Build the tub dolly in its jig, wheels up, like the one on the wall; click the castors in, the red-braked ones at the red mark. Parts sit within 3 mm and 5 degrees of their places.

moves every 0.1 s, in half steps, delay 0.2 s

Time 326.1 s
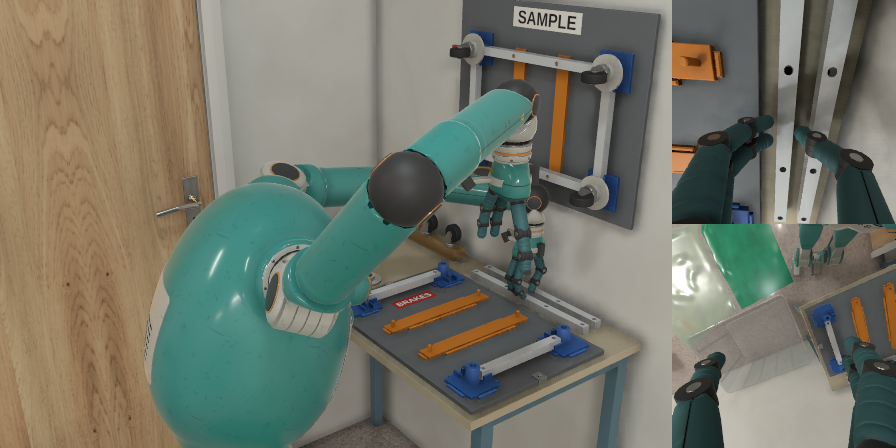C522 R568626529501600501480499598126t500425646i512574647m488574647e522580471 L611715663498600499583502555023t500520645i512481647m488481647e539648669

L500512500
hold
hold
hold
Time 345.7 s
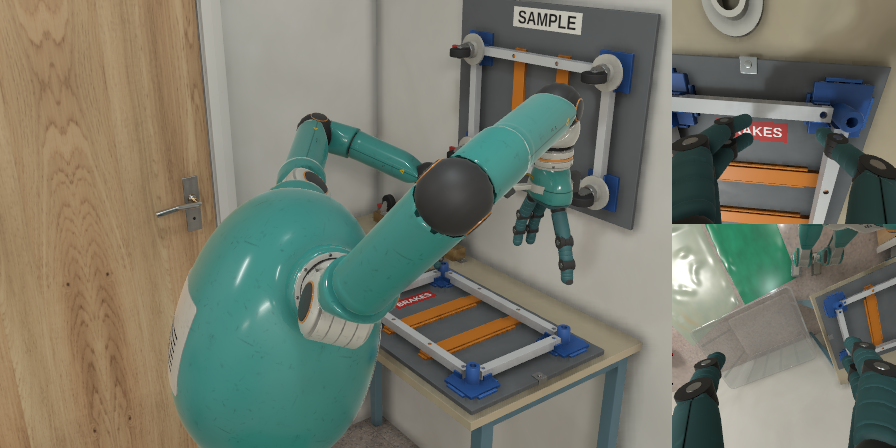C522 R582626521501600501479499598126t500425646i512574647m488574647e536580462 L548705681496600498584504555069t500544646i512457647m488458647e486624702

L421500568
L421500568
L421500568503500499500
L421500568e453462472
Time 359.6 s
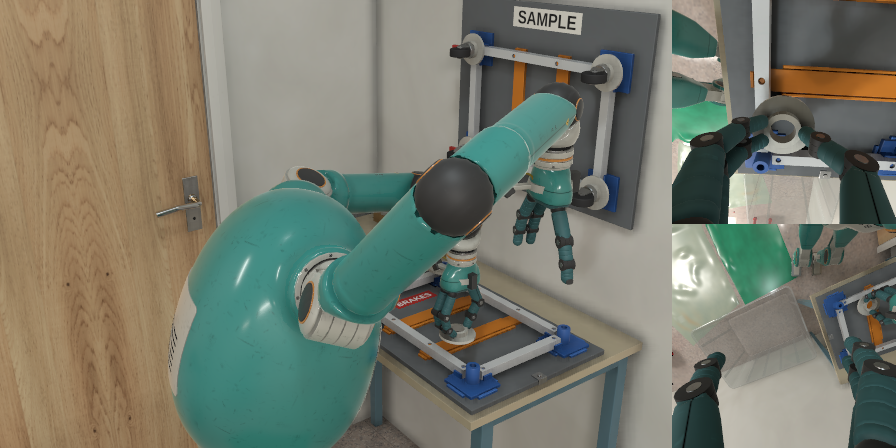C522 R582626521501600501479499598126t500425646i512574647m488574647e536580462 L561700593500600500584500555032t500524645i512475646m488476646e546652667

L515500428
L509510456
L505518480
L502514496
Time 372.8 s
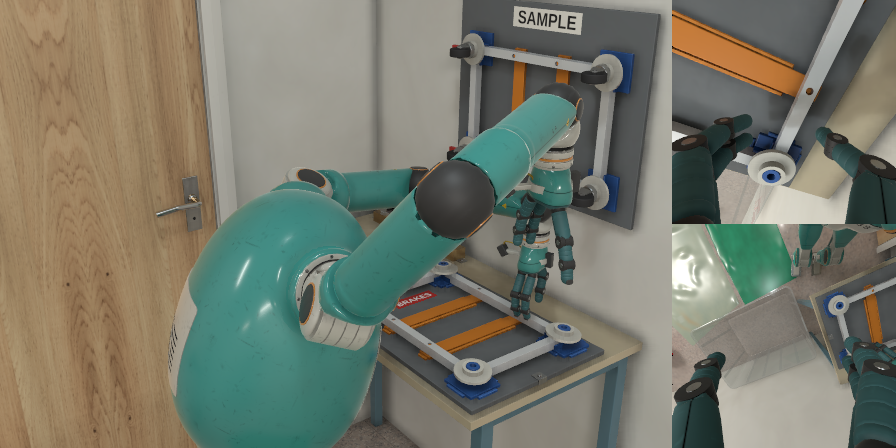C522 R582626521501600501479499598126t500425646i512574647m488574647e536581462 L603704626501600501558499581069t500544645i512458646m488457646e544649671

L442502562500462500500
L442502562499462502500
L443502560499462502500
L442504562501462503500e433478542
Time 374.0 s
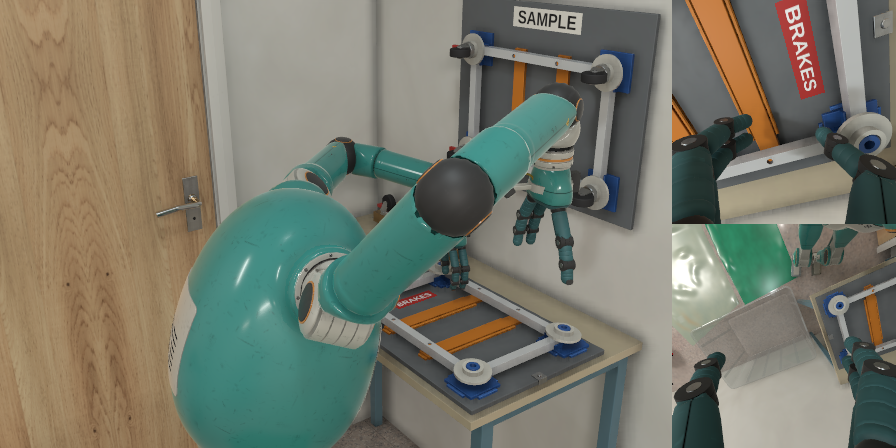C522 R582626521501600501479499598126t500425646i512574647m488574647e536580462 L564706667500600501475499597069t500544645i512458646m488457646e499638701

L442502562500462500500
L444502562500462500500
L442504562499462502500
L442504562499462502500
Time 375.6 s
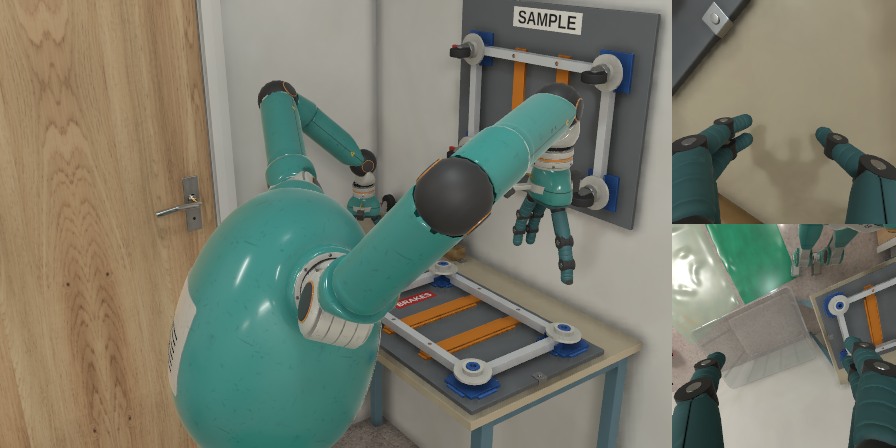C522 R582626521501600501479499598126t500425646i512574647m488574647e536580462 L513708721500600500401500517069t500544645i512458646m488457646e464601693

L441502563501462503500
L442504562501464503500
L443504560500464500500
L440502561500462500500
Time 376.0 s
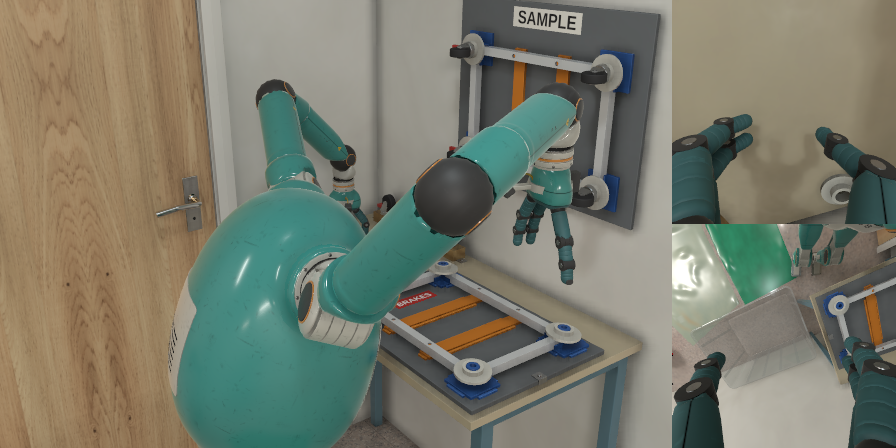C522 R582626521501600501479499598126t500425646i512574647m488574647e536580462 L500708734500600500401500488069t500544645i512458646m488457646e463601692

L440502561502462501500
L442504562502462501500
L442504562500462500500
L442502562500462500500
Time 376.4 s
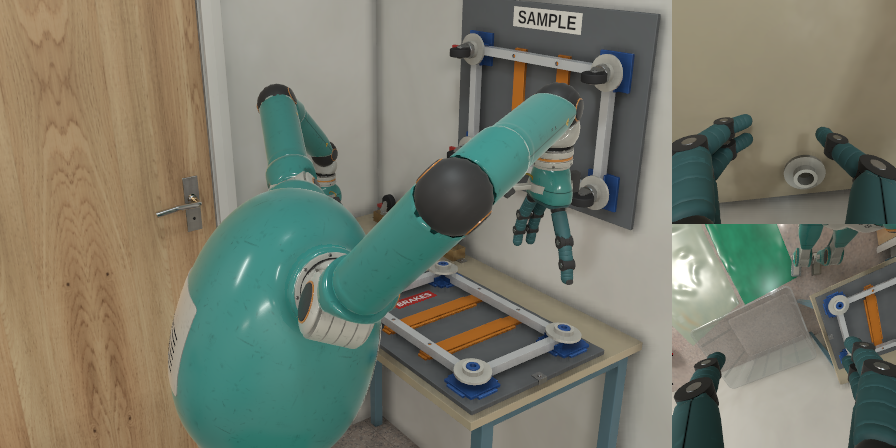C522 R582626521501600501479499598126t500425646i512574647m488574647e536580462 L487708747500600500408500461069t500544645i512458646m488457646e464604694

L443504560500464500500
L448506553502468501500
L458508545502472501500
L474514528502482501500
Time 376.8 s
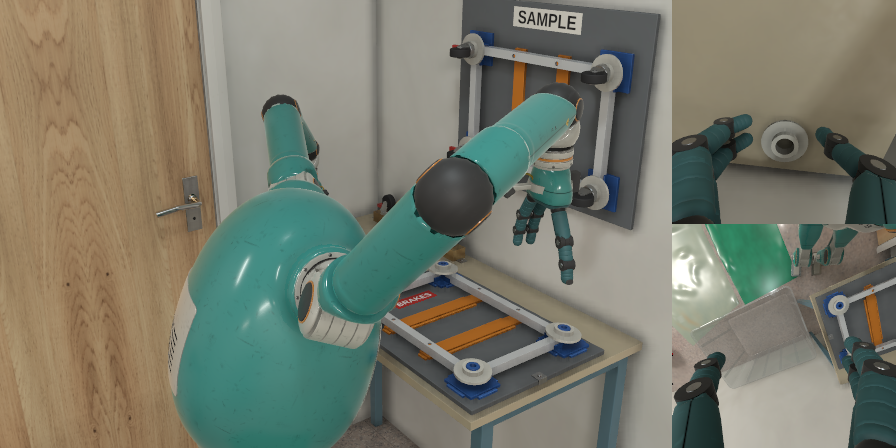C522 R582626521501600501479499598126t500425646i512574647m488574647e536580462 L475709761500600499423500436069t500544645i512458646m488457646e466612698

L488522512
L496516505500498500500
hold
hold
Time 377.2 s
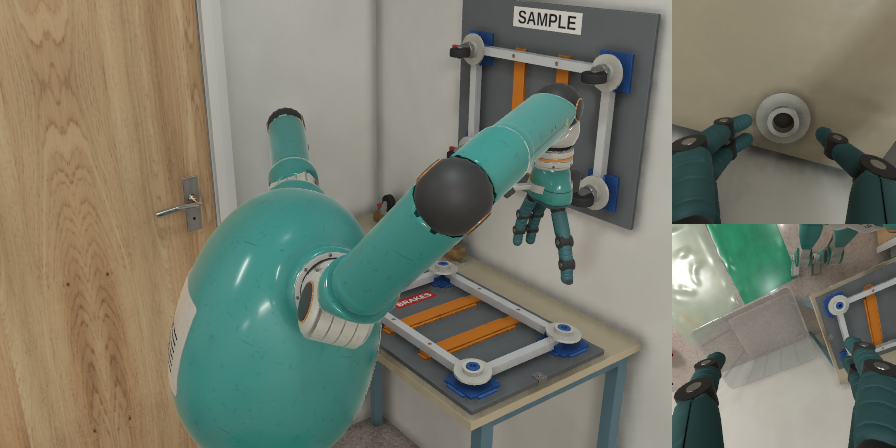C522 R582626521501600501479499598126t500425646i512574647m488574647e536580462 L469712767500600500432500426069t500544645i512458646m488457646e468620701

hold
hold
L501510498t500491500i500509500m500509500
L502522496503502499500t500488500i500512500m500512500
L502526496t500488500i500512500m500512500
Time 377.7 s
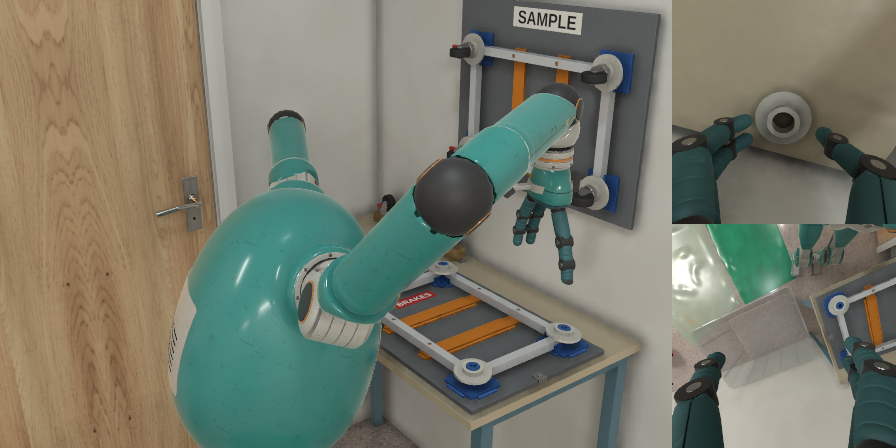C522 R582626521501600501479499598126t500425646i512574647m488574647e536580462 L468713767500600500433500426069t500544645i512458646m488457646e468621701

L501520498t500488500i500512500m500512500
L500512500i500507500m500508500
Lt500495499i500504500m500504500
Lt500489497i500508498m500508498
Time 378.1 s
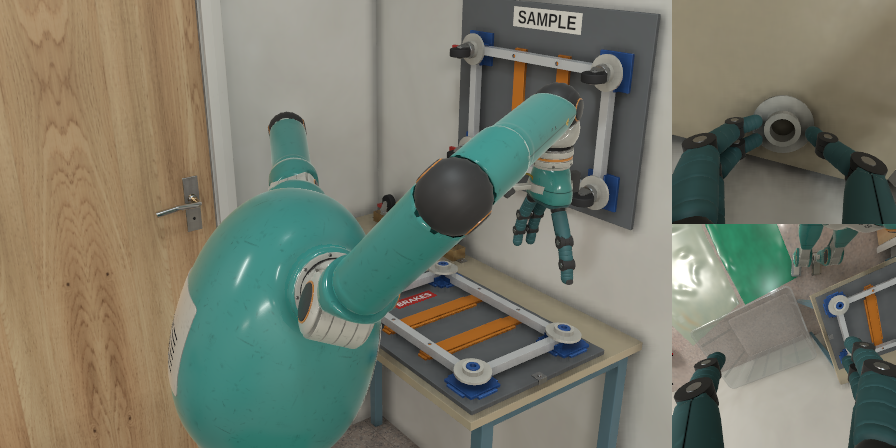C522 R582626521501600501479499598126t500425646i512574647m488574647e536580462 L469717767500600501432501427044t500531645i512470646m488470646e469622701

Lt500482494i500514496m500513496
Lt500482494i500514496m500514496
L500498500t500482494i500515496m500515496
L501484498
L505468494500504500500i500515496
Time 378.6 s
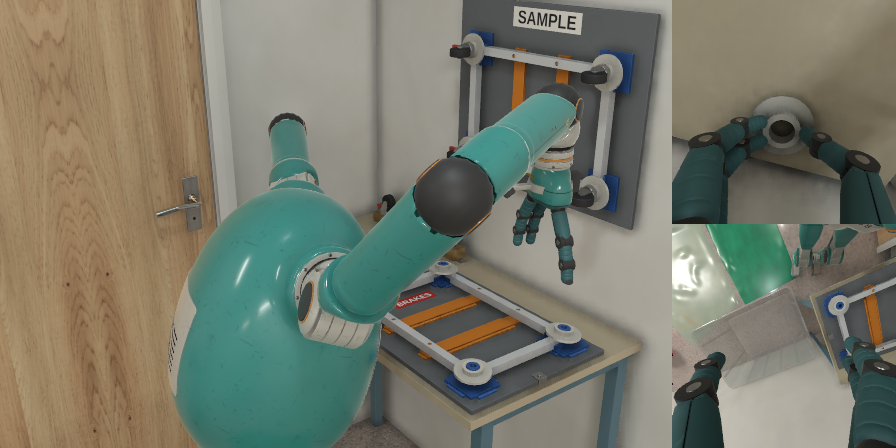C522 R582626521501600501479499598126t500425646i512574647m488574647e536580462 L469718767500600501432501427033t500525645i512474646m488475646e469623701

L519468478500514500500
L531478461500524500500
L540488450500532500500
L546492442498538499500e480456480
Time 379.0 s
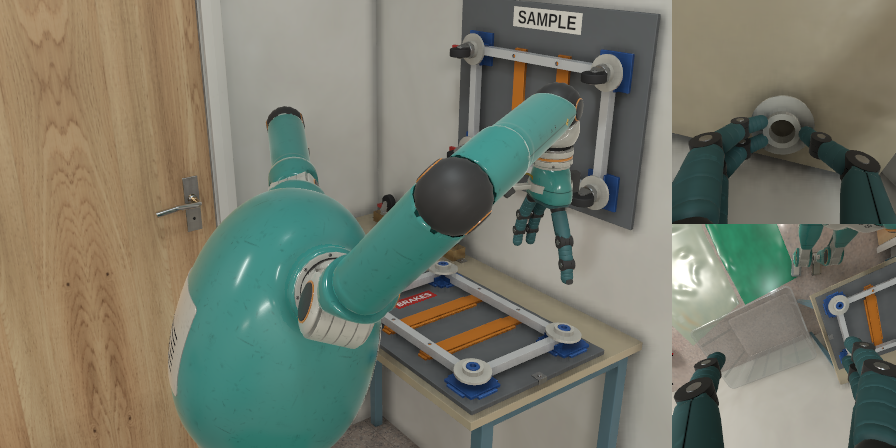C522 R582626521501600501479499598126t500425646i512574647m488574647e536580462 L470713765500600501429501430033t500525645i512475646m488475646e467617700

L547494438498540499500
L547494438500538500500
L547494438499538502500
L547494438500538500500
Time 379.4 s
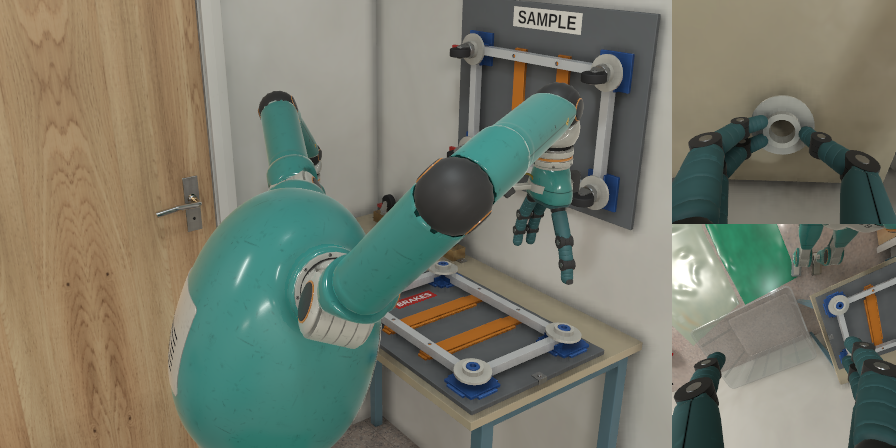C522 R582626521501600501479499598126t500425646i512574647m488574647e536580462 L480711753501600501413501451033t500525645i512475646m488475646e464607696

L547496438498538499500
L547496438498538499500
L547494440500538500500
L547494438500538500500
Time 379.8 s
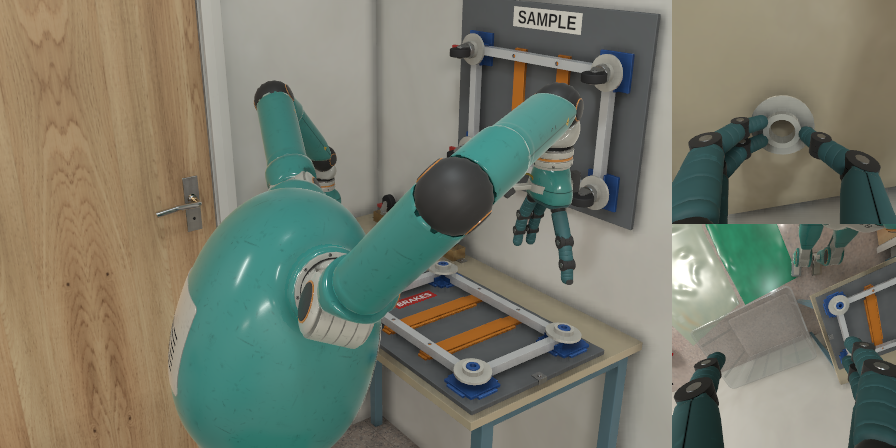C522 R582626521501600501479499598126t500425646i512574647m488574647e536580462 L490710739500600501402501478033t500525645i512475646m488475646e462601692

L547494438498538499500e496492494
L547494438498538499500e495496496
L547494438498538499500
L547494438498538499500
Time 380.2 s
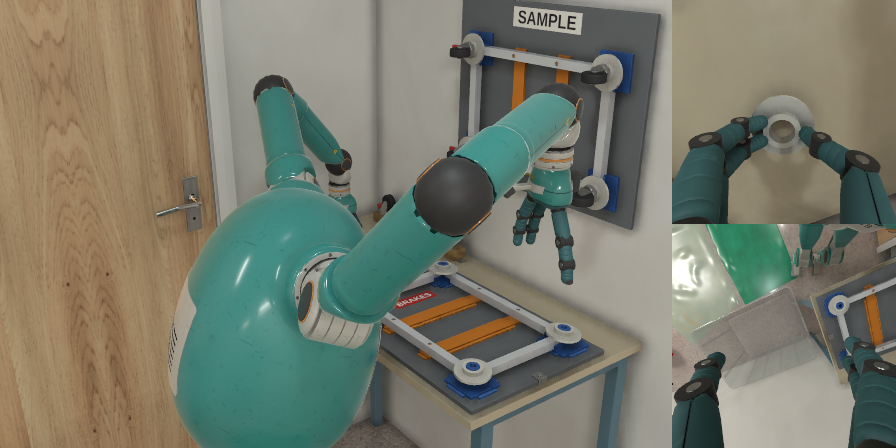C522 R582626520501600501479499598126t500425646i512574647m488574647e536580462 L500709726500600500400500507033t500525645i512475646m488475646e462597690

L547496440500538500500
L547496438500538500500
L547496438498538499500
L547494438498538499500
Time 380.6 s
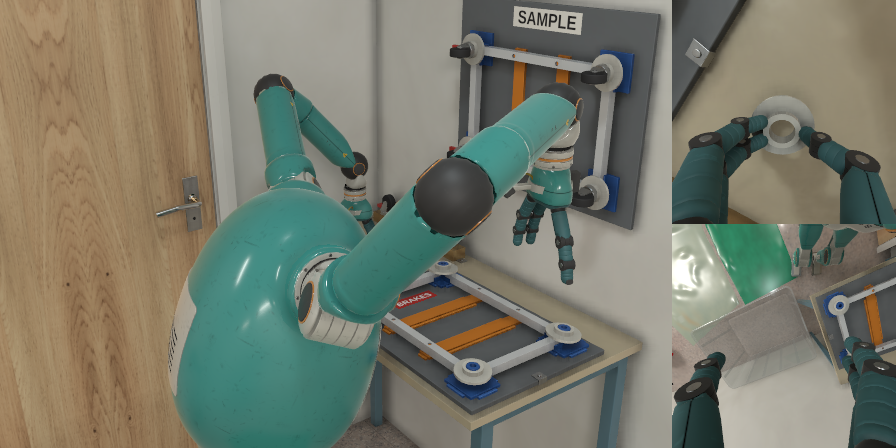C522 R582626520501600501479499598126t500425646i512574647m488574647e536580462 L511708712500600500407500535033t500525645i512475646m488475646e463597690

L547494438500538500500
L547494438500538500500
L547496438500540500500
L547496438498540499500
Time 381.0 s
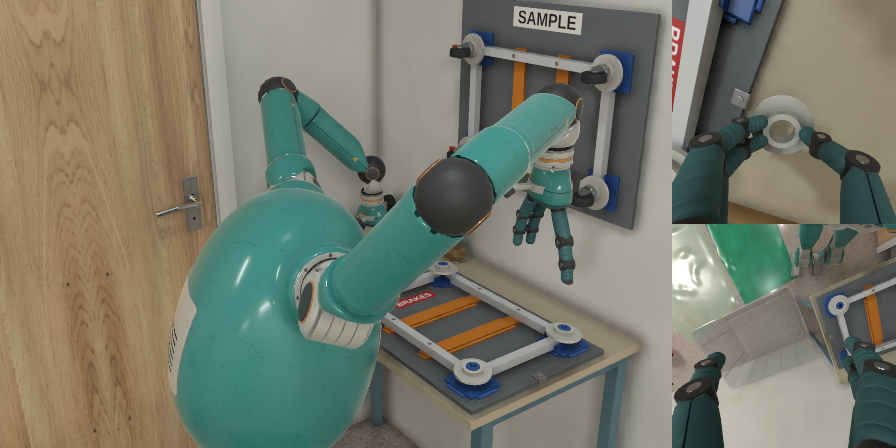C522 R582626521501600501479499598126t500425646i512574647m488574647e536580462 L521707699500600500421500561033t500525645i512475646m488475646e465599692

L547494438498538499500
L547494440500538500500
L547496438500538500500
L547496438500538500500
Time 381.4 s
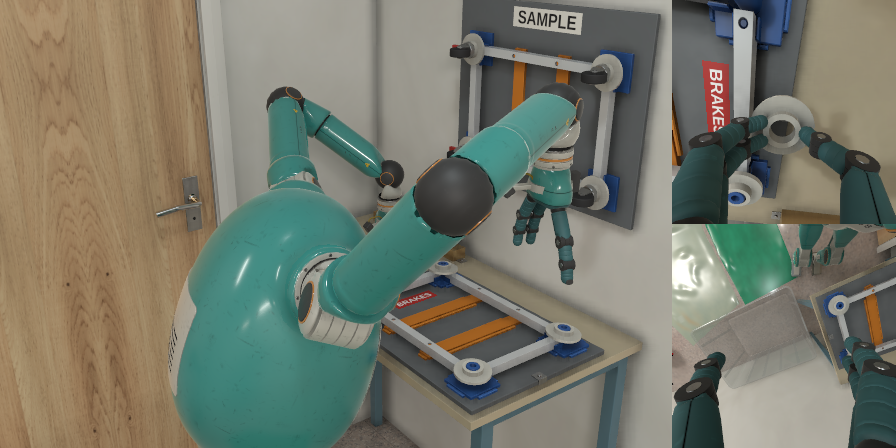C522 R582626521501600501479499598126t500425646i512574647m488574647e536580462 L531705685500600499442501581033t500525645i512475646m488475646e470607696

L547494438501538498500
L547494438501540498500
Re498500499 L547494438500540500500e562566508
L547496438500538500500e569560502
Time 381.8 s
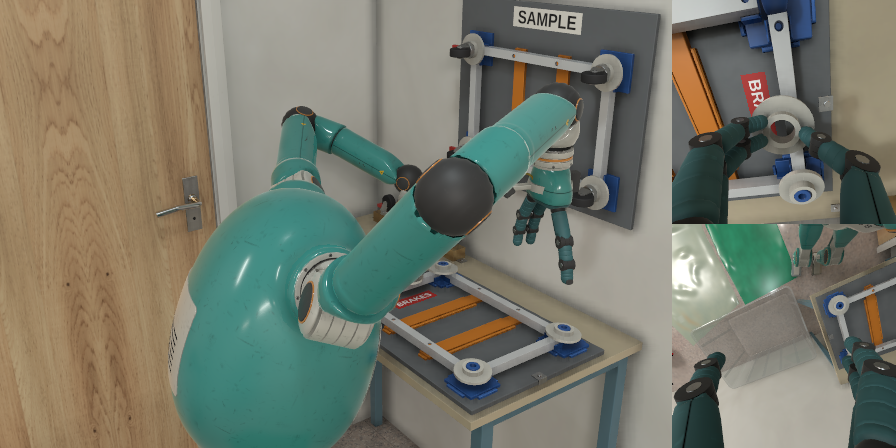C522 R582626521501600501479499598126t500425646i512574647m488574647e536580462 L542704672500600500467500595033t500525645i512475646m488475646e478621702

L547496438500538500500
L545494439500538500500
L546494437498538499500
L547494438500538500500
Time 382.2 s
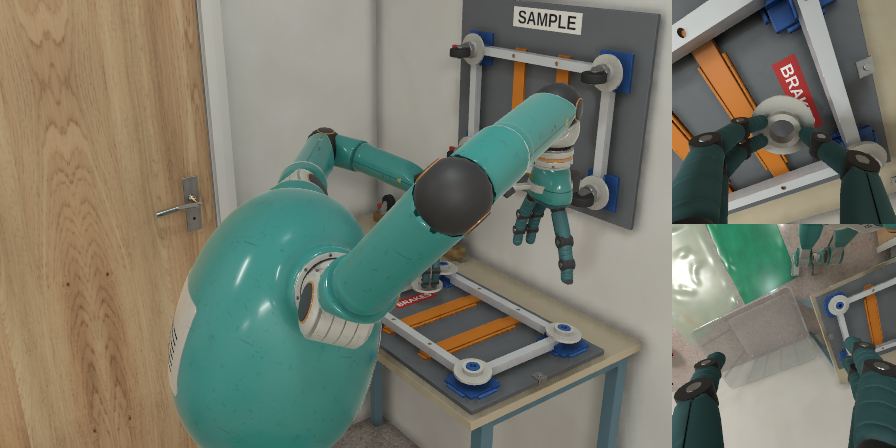C522 R582626521501600501479499598126t500425646i512574647m488574647e535580462 L552703659500600500496500600033t500525645i512475646m488475646e493635702

L547496438500538500500
L547496438500538500500
L547496440500540500500
L547494440500540500500
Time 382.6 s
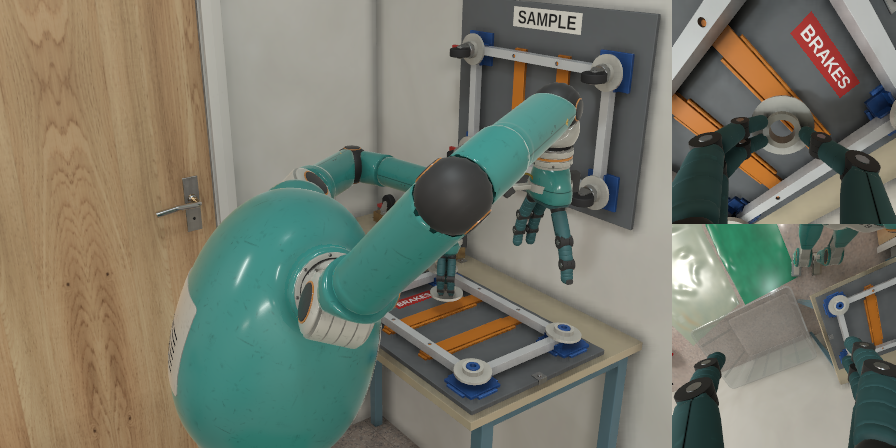C522 R582626521501600501479499598126t500425646i512574647m488574647e535580462 L562702645500600500525500597033t500525645i512475646m488475646e510645697

L546494437499538497500
L546496437499538497500
L547496440500538500500
L547494440500538500500
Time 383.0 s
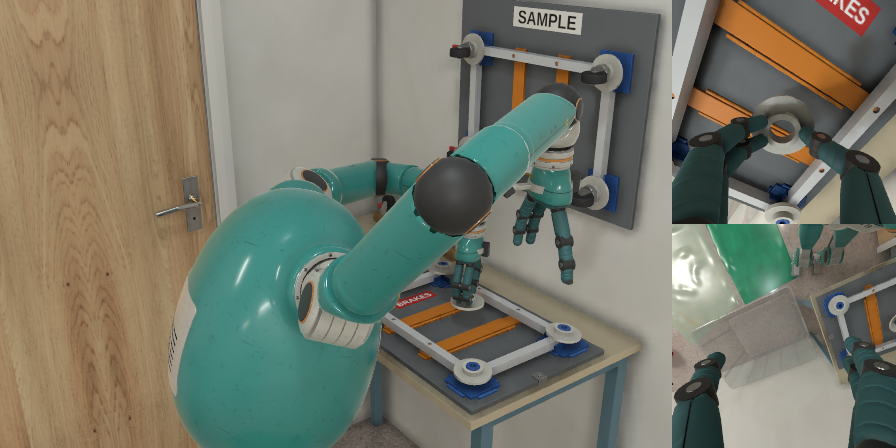C522 R582626521501600501479499598126t500425646i512574647m488574647e535580462 L573701632500600500552500585033t500525645i512475646m488475646e525650688

L543494443501534498500
L537496451501530498500
L526500466498522499500
L515506481498512499500
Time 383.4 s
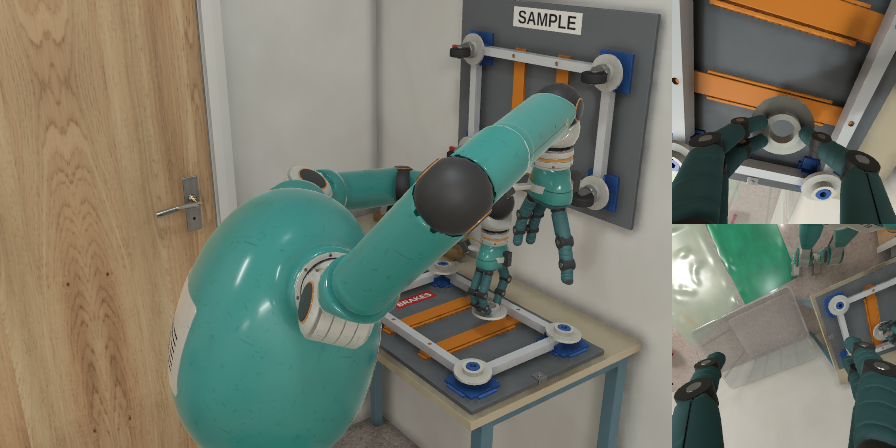C522 R582626521501600501479499598126t500425646i512574647m488574647e535580462 L583700619500600500574500568033t500525645i512475646m488475646e538651677

hold
hold
L500500500500500500500
hold
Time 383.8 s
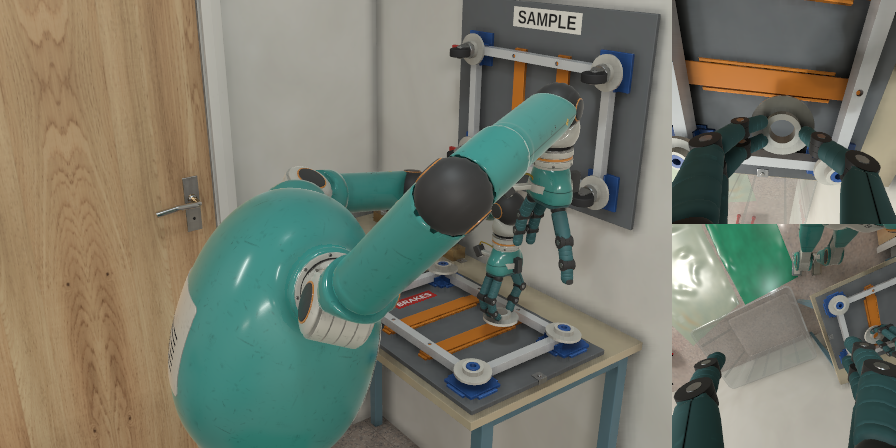C522 R582626521501600501479499598126t500425646i512574647m488574647e535580462 L587701614500600500581500559033t500525645i512475646m488475646e542652672

hold
B496503502
B489509506
B481515511
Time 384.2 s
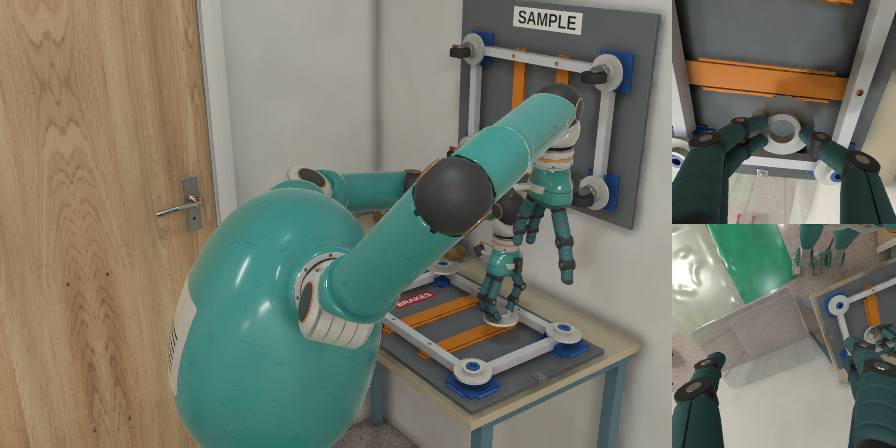C522 R582626521501600501479499598126t500425646i512574647m488574647e535580462 L587701614500600500581500559033t500525645i512475646m488475646e542652672

B474521514
B467525518
B462529521
B459532523
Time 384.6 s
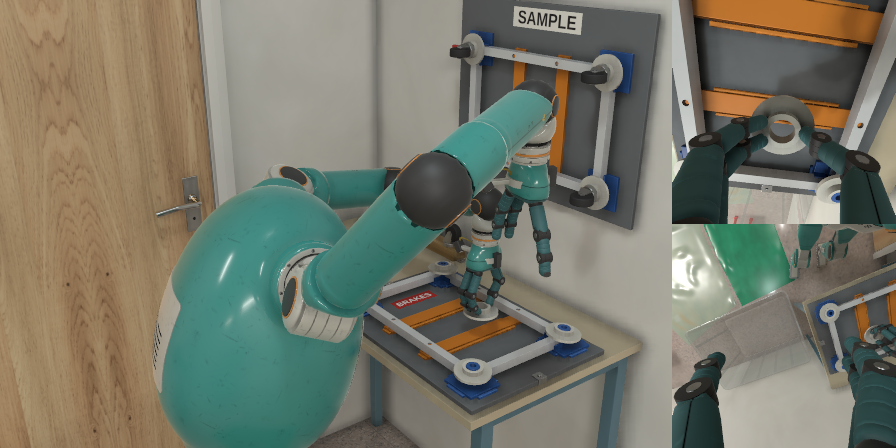C522 R573626529500600501476499597126t500425646i512574647m488574647e530580468 L575701623500600500579500562033t500525645i512475646m488475646e531652678

B457534523
B455534524
B456533524
B458532524
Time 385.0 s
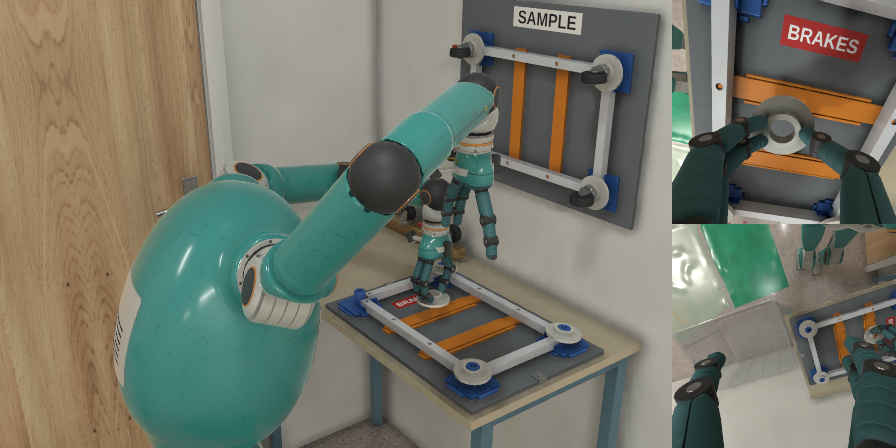C522 R554626546500600501469499595126t500425646i512574647m488574647e516580481 L549701639500600500574500567033t500525645i512475646m488475646e503652691

B461530522
B466526519
B472522515
B479517512
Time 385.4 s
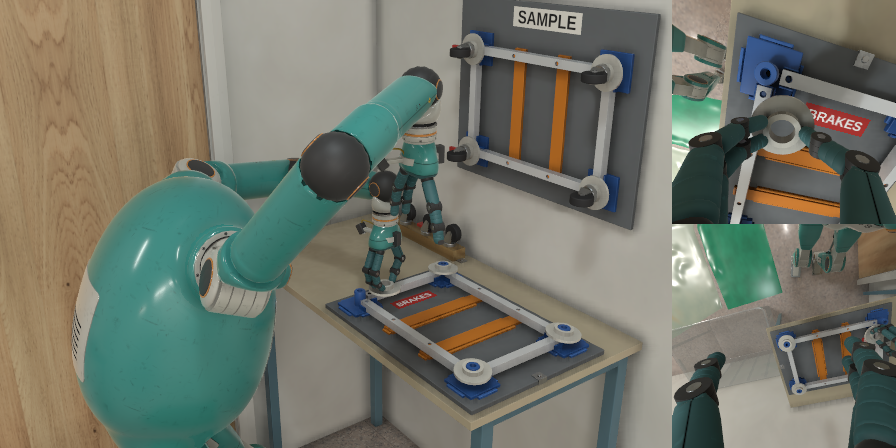C522 R534626560501600501463499593126t500425646i512574647m488574647e500580494 L523701653500600500569500572033t500525645i512475646m488475646e472652702

B486511508
B494505504
hold
hold
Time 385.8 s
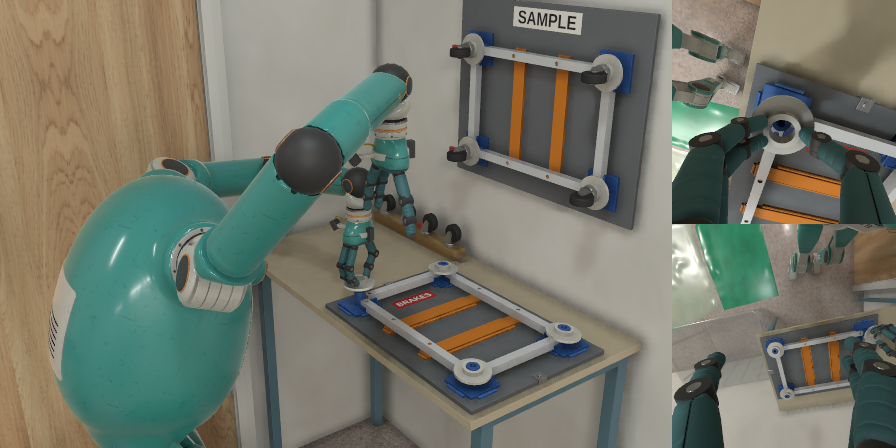C522 R524626567501600501460499591126t500425646i512574647m488574647e492580500 L510701659500600500567500574033t500525645i512475646m488475646e455652707

hold
hold
hold
hold
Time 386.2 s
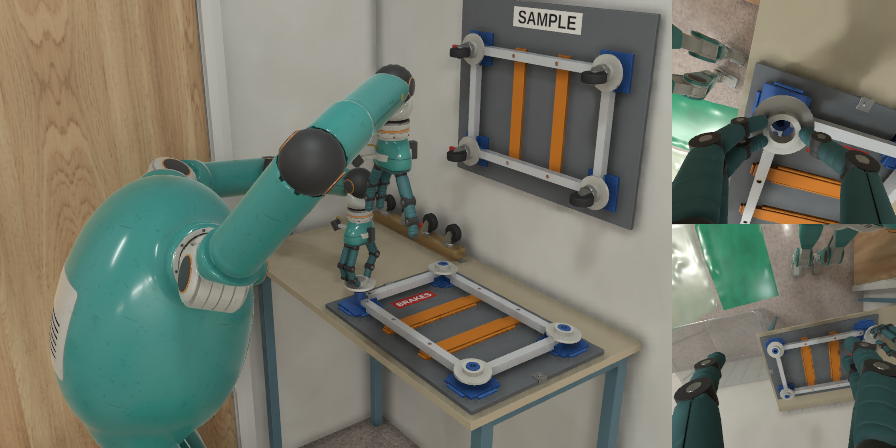C522 R525626567500600501460499591126t500425646i512574647m488574647e492580500 L511701659500600500567500574033t500525645i512475646m488475646e455652707

hold
L501512496
L500522493502500501500
L501526496
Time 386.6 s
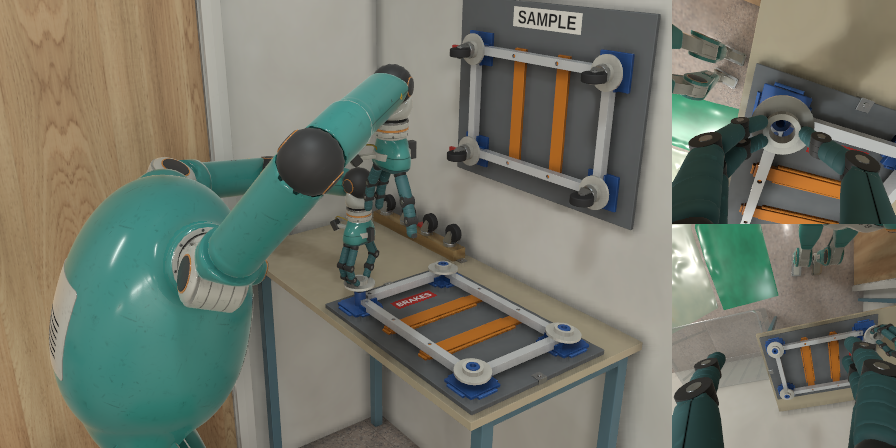C522 R525626567500600501460499591126t500425646i512574647m488574647e491580500 L511701659500600500567500574033t500525645i512475646m488475646e455652707

L501526498
L498524499
L500520500
L500512500
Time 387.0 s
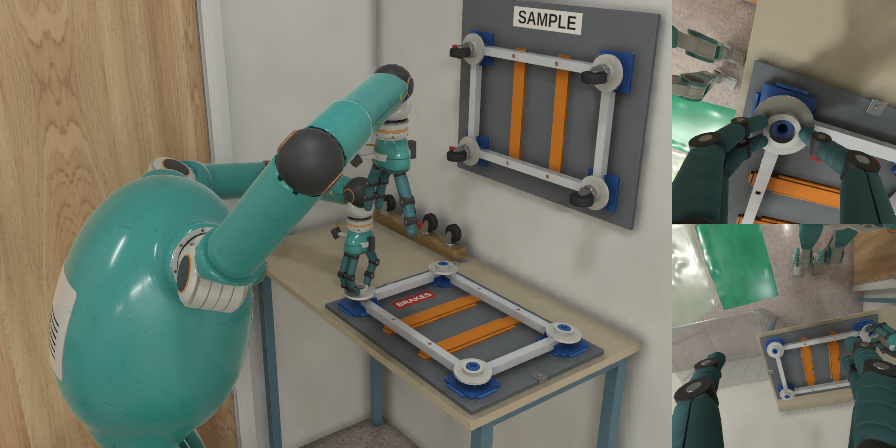C522 R525626567500600501460499591126t500425646i512574647m488574647e491580500 L511707658499600501567500574033t500525645i512475646m488475646e455654706

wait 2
Lt500487496i500512497m500511497
L500500500t500496499i500504499m500504499
Lt500501500i500499500m500499500
L500500500t500502500i500498500m500498500
L500498500t500503500i500497500m500497500
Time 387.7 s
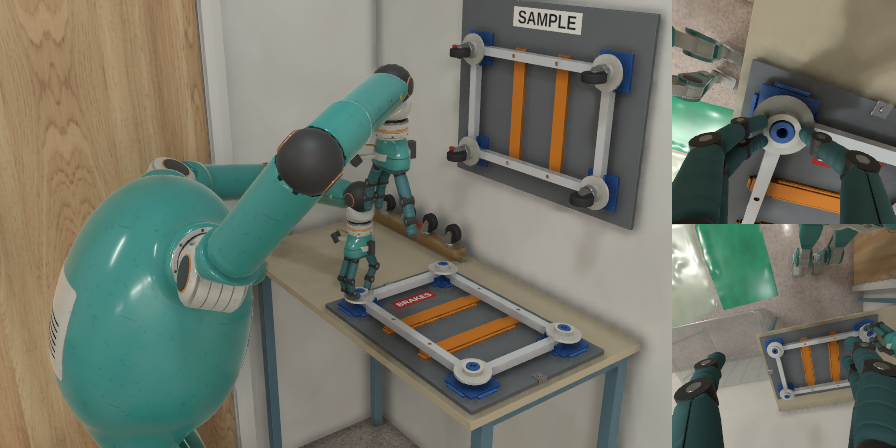C522 R525626567500600501460499591126t500425646i512574647m488574647e491580500 L511708658500600501567500574034t500526645i512474646m488475646e455656706

L500496500t500504500i500496500m500496500
L502482501500502500500t500513500i500488500m500488500
L504470508502504501500t500519500i500482500m500481500
L514472525505514504500
L524482542507524507500i500490500m500490500
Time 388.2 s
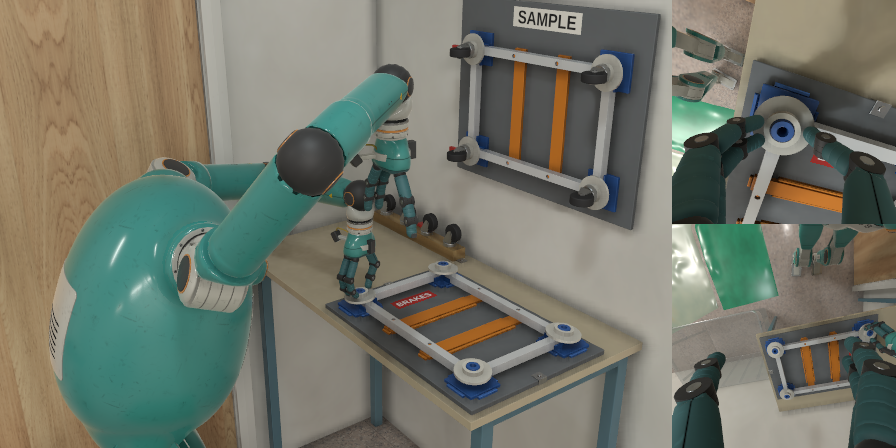C522 R525626567500600501460499591126t500425646i512574647m488574647e491580500 L511707658499600501567500574046t500532645i512469646m488469646e455655706

L530488554510530510500t500504500
L535490560513534509500
L536492563514536508500
L534494562514536508500
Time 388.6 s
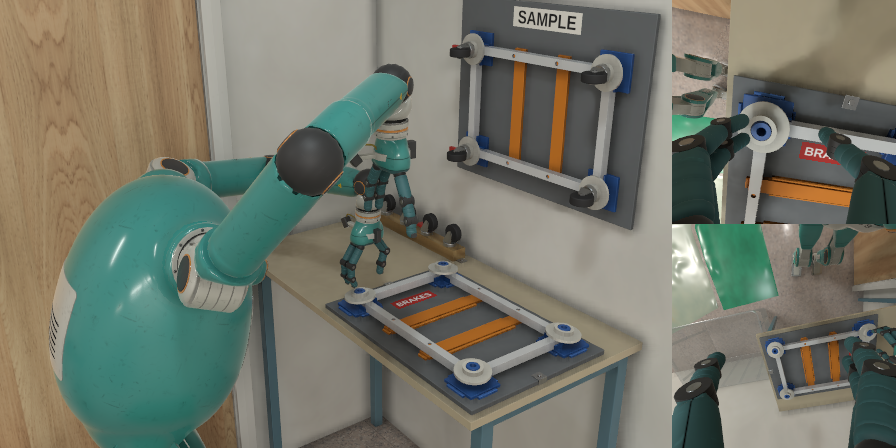C522 R525626567500600501460499591126t500425646i512574647m488574647e491580500 L515702666495600506578500562076t500547645i512454646m488454646e458650705

L534494562515534506500
L536492563516534505500
L534492562515536503500
L534494562515536503500
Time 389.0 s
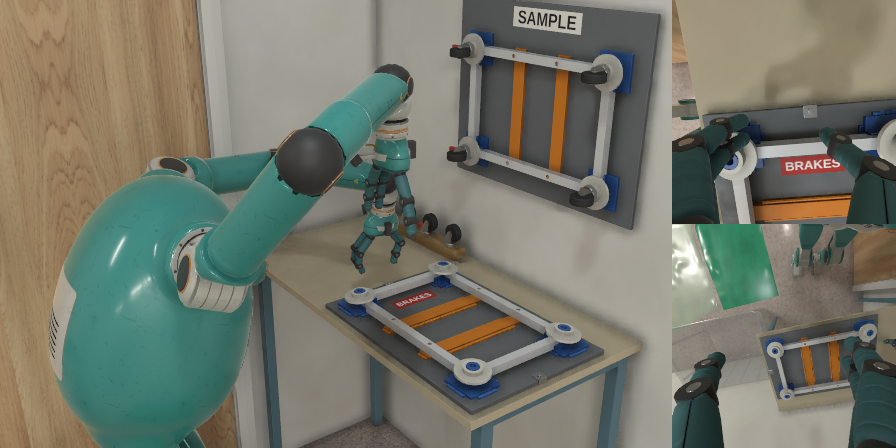C522 R525626567500600501460499591126t500425646i512574647m488574647e491580500 L523701680492598518592500540077t500548645i512453646m488454646e461645703

L533494563516536502500
L534492562517536500500
L531492562517536500500
L531492562517536500500
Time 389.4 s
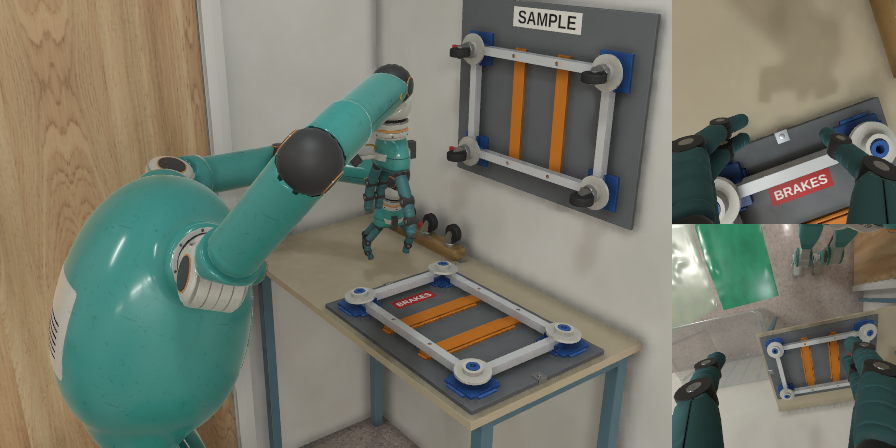C522 R525626567500600501460499591126t500425646i512574647m488574647e491580500 L530699694495595531599500514077t500548645i512453646m488454646e463642702

L533492563517536497500
L533492563515536496500
L531494562515536496500
L531494562516536495500
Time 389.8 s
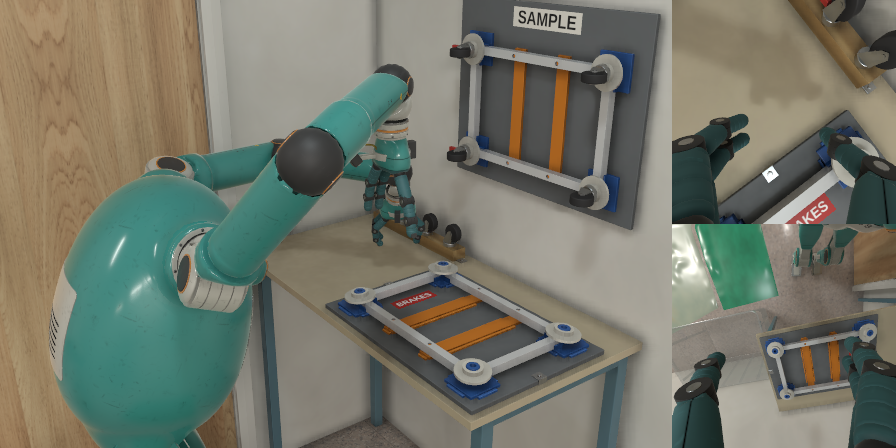C522 R525626567500600501460499591126t500425646i512574647m488574647e491580500 L537697708505590543599500487077t500548645i512453646m488454646e463639702

L531494562515534493500
L532492565516534492500
L532494565516536492500
L530494564514536491500
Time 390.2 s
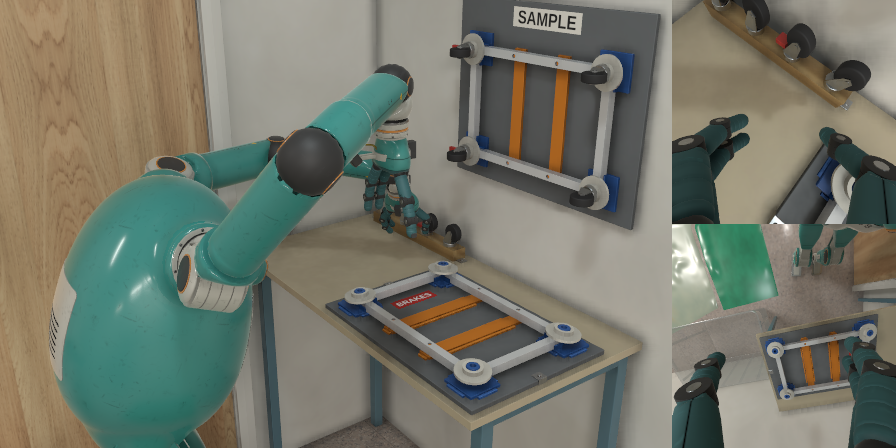C522 R525626567500600501460499591126t500425646i512574647m488574647e491580500 L545695722520585549592500462077t500548645i512453646m488454646e460638705

L531492562513536489500
L532492565513534489500
L532494565511534488500
L530494564509536487500
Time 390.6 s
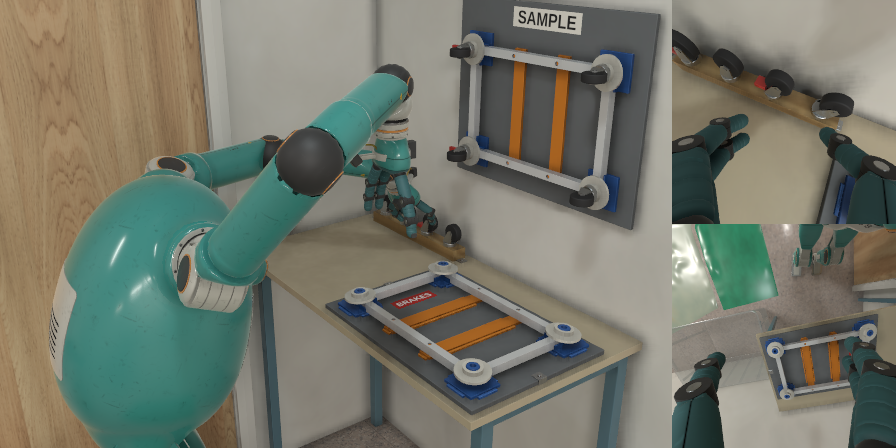C522 R525626567500600501460499591126t500425646i512574647m488574647e491580500 L552693736539578550579500439078t500548645i512453646m488454646e456639709

L528496557509532487500
L524500549508526489500
L517510532506518492500
L505518516
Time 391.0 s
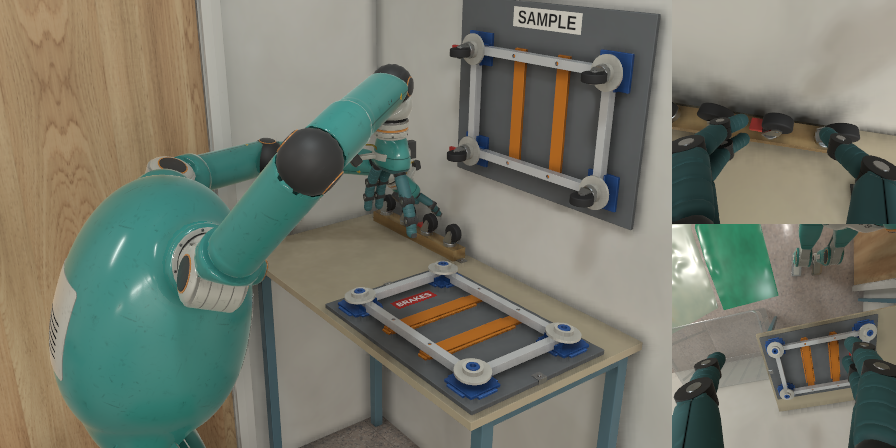C522 R525626567500600501460499591126t500425646i512574647m488574647e491580500 L559692750556570544561500421078t500548645i512453646m488454646e454642710

L502514504501502498500
hold
hold
hold
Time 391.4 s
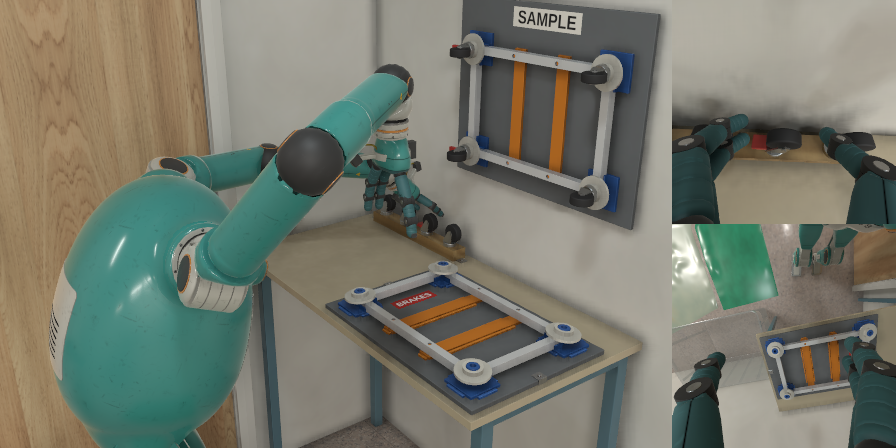C522 R525626567500600501460499591126t500425646i512574647m488574647e491580500 L561695754562567540554500416078t500548645i512453646m488454646e454645709

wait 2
L500512500500502500500t500495500i500505500m500505500
L500526500501502498500t500487500i500513500m500512500
L500536500m500512500
L502534501503500500500t500488500i500512500m500512500
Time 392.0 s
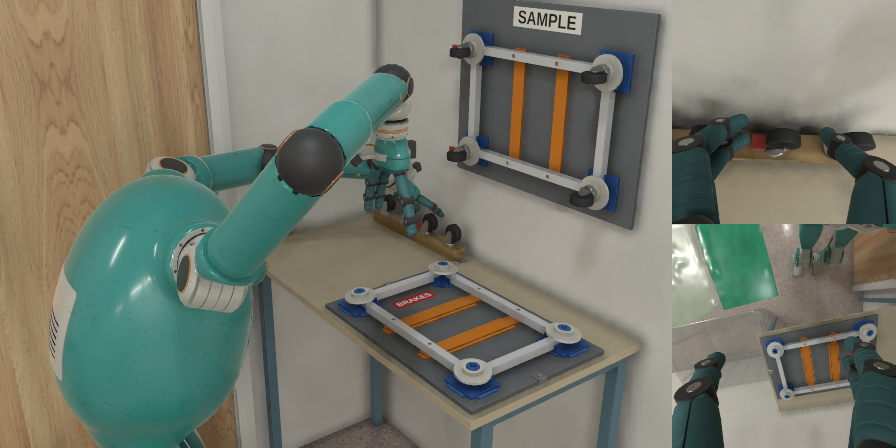C522 R525626567500600501460499591126t500425646i512574647m488574647e491580500 L561695754563567540554500416076t500547645i512454646m488454646e454645709

L500528500t500489500i500512500m500512500
L501524498t500496500i500504500m500503500
L500514500t500480495i500515497m500515497
Lt500465485i500526491m500527491
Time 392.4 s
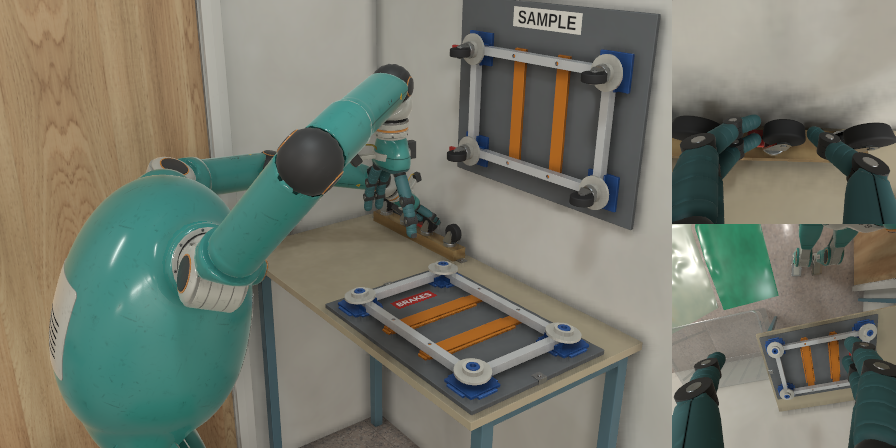C522 R525626567500600501460499591126t500425646i512574647m488574647e491580500 L561703754563566541553501415047t500532645i512469646m488468646e455649708

Lt500456475i500536485m500536485
L499500502t500458477i500535486
L499488502t500458477i500536485m500536485
L499472502t500459479i500536486
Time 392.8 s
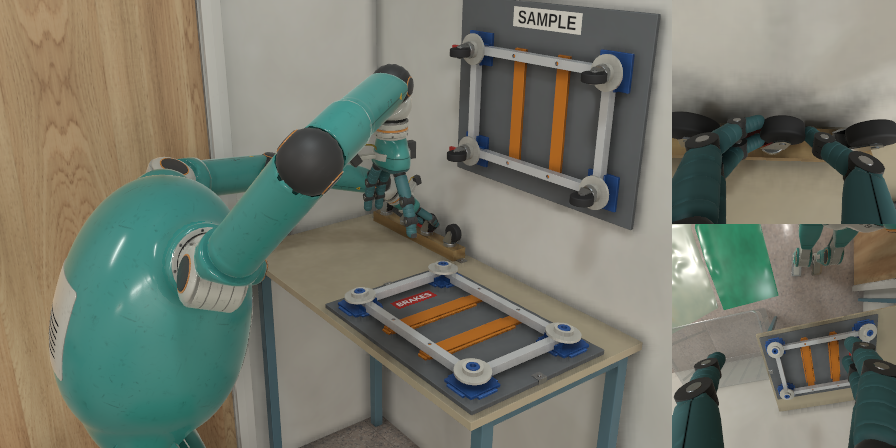C522 R525626567500600501460499591126t500425646i512574647m488574647e491580500 L562704754563566541553501416040t500528644i512471646m488471646e455650707

L499454502t500460479i500535486m500536486
L498446499
L495440489
L492440474
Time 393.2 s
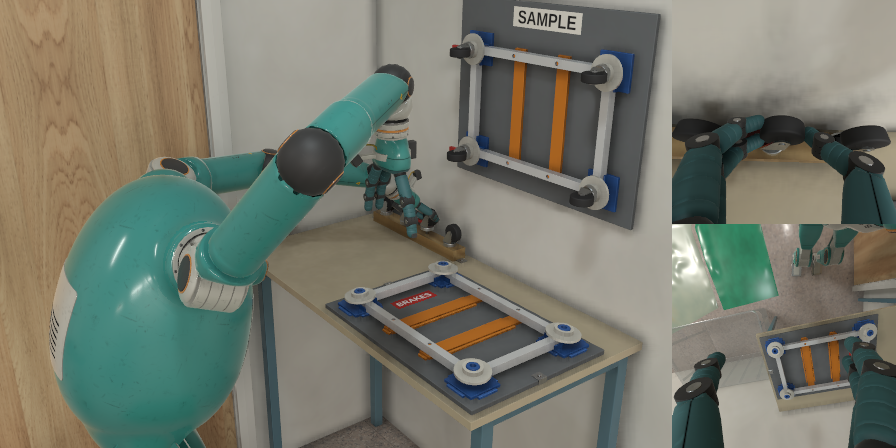C522 R525626567500600501460499591126t500425646i512574647m488574647e491580500 L562699754563566541553501416039t500528644i512472646m488471646e454647709

L482458447
L475480422t500461480i500534487m500535486
L469494406
L466498401499500502500
